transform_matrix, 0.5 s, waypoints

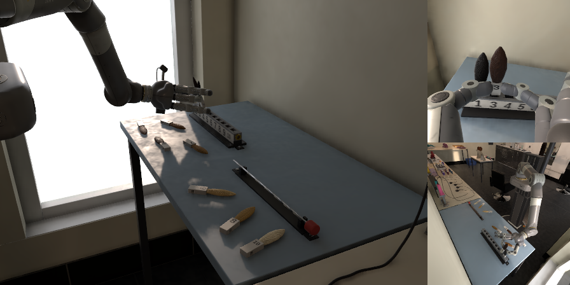R 723 427 87, 97 -16 -19, -13 -98 15, 12, tips 0 -22 157, 30 123 159, 0 13 160, -30 121 160. Camera 130 -786 500, 43 81 -40, 88 -48 -2
matrix: 0.214 -0.129 0.968 0.723 0.122 -0.980 -0.157 0.427 0.969 0.152 -0.194 0.087; gripper: 0.012; thumb: 0.000 -0.022 0.157; index: 0.030 0.123 0.159; middle: 0.000 0.013 0.160; ring: -0.030 0.121 0.160

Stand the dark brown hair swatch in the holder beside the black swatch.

matrix: 0.249 -0.123 0.961 0.722 0.098 -0.984 -0.151 0.430 0.963 0.132 -0.233 0.083; gripper: 0.000; thumb: 0.000 -0.013 0.153; index: 0.030 0.125 0.157; middle: 0.000 -0.001 0.152; ring: -0.030 0.121 0.161
